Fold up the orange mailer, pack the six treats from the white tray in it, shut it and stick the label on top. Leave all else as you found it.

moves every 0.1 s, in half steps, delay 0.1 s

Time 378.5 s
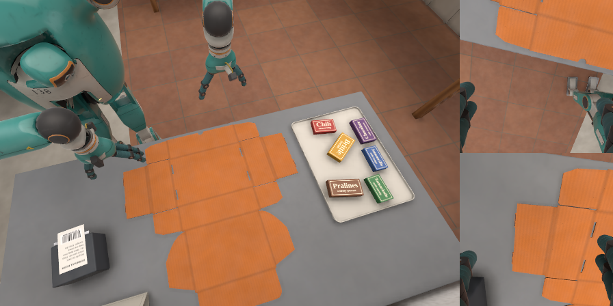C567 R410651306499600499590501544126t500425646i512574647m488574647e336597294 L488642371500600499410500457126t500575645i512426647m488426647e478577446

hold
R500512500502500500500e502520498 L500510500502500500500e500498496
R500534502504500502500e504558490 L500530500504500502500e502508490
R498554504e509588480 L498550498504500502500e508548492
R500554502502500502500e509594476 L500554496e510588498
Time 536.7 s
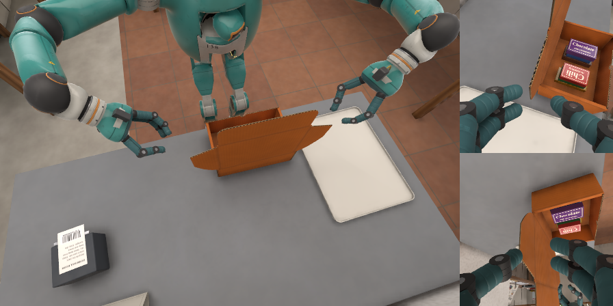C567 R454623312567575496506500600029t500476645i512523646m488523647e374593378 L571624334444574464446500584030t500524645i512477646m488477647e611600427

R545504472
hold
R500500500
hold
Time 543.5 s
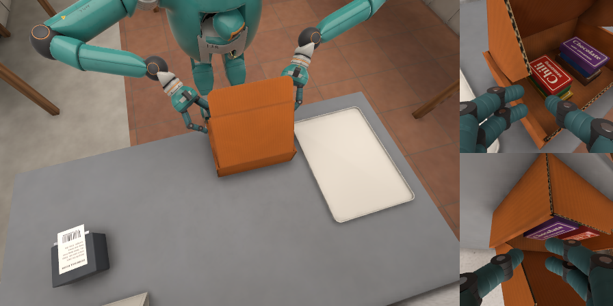C567 R475658348566559454557500582026t500476646i512519647m488518647e366609385 L540658364464559428411500545023t500520646i512478645m488482646e619610447

R448476505500476500500 L543480528502524502500i500494501
R464482498500486502500t500503500 L533486514500514502500i500500501
R472488497500488502500 L528490507502510500500i500502501m500499500
R474488499500490502500 L526490507502508500500e493460516
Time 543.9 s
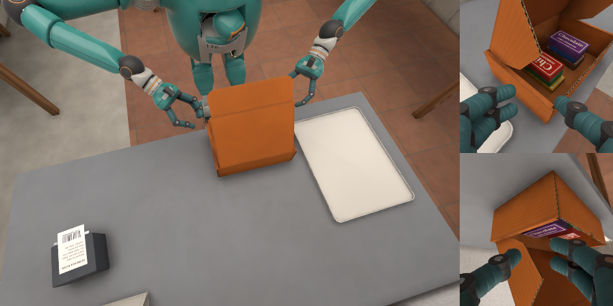C567 R465653349573559465543500590030t500475646i512523647m488523647e358593396 L549654369453559434419499558040t500529646i512471646m488472646e621593460

R474486499498490502500 L526490509502508500500
R474482499498488504500 L530490503502506500500t500505500i500496500m500495500
R484472497494486510500 L539496482510500502500t500514500i500487500m500487500
R494460500489484515500 L546500462516494505500t500520500i500480500m500480500
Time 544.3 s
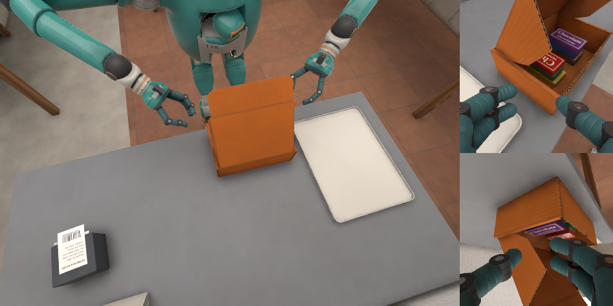C567 R459649349574561470536503593030t500476646i512523647m488523647e357587401 L555652370450560437421498561045t500531646i512470647m488470647e620586464

R500450498487482519500 L547504442522490507500
R504444498485480523500 L548508424526484509500
R508442498483478525500 L544512414528480509500
R508442498483480525500e513484485 L540514412528480507500e488520415
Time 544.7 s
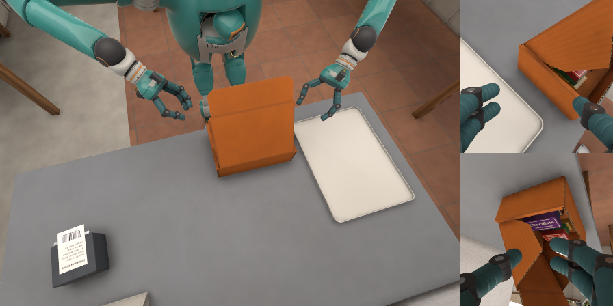C567 R459638348568568473520518596030t500476646i512523647m488523647e357583402 L566653356452567444416483552080t500549646i512452647m488452647e620589457

R508442498483480525500e515482483 L528516409526480507500e478518409
R508442498483480525500 L515520405526480507500
R508444498485480525500 L513522402526480505500
R508440496483480525500 L517516401526480505500
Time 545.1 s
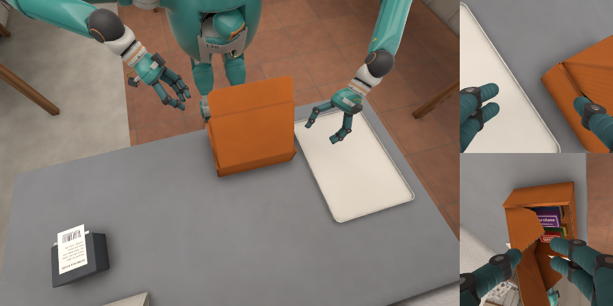C567 R461626348558577473500533594030t500476646i512523647m488523647e360580399 L571657336454575452412469535081t500549646i512452647m488451647e616594437

R508442498483480525500 L507522406524482505500
R508444498483480523500 L488528413522484505500
R506460500487486517500 L461532434518486505500
R502484500 L434536459514488503500
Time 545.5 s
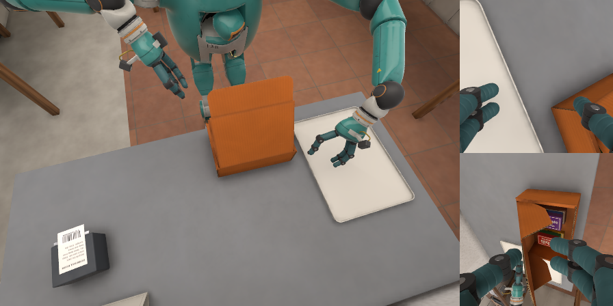C567 R462613348547583470479543588030t500476646i512523647m488523647e365578392 L570662316456581461410459517081t500549646i512452647m488451647e603601415

L419538474510490500500
L413538480508490502500e454506460
L417536484510492502500
L425528486510496500500
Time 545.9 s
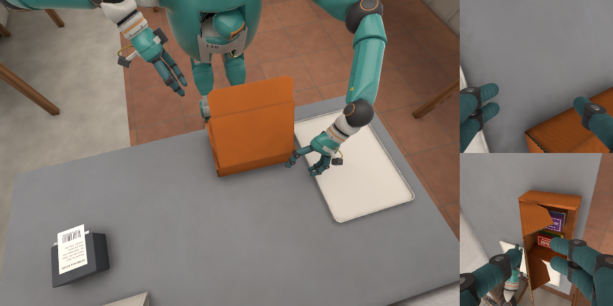C567 R462612348546583470478544587030t500476646i512523647m488523647e366577391 L552671311456583465411456507081t500549646i512452647m488451647e591604404

L432522497510498500500
L440510505510498502500
L446506507512500503500
L448508505512500501500
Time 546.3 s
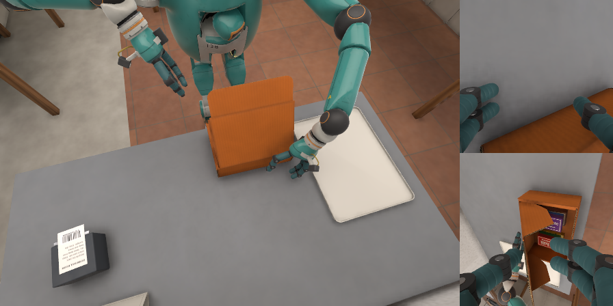C567 R462612348546583470478544587030t500476646i512523647m488523647e366577391 L538675310456585471411454502081t500549646i512452647m488451647e582606398

L462506502508500500500
hold
L500500502
hold
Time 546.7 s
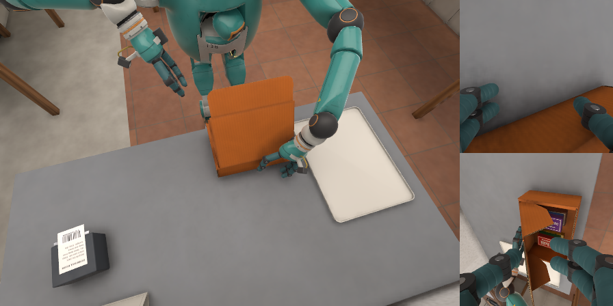C567 R462612348546583470478544587030t500476646i512523647m488523647e366577391 L532676311456586475411454500081t500549646i512452647m488451647e577606395

Rt500502500i500498500m500498500
R530496507496502504500t500504499i500496499m500497499 L496500504
R573488522490508510500t500502500i500499500m500499500 L494500508
R601484531485510513500 L496500508500502500500
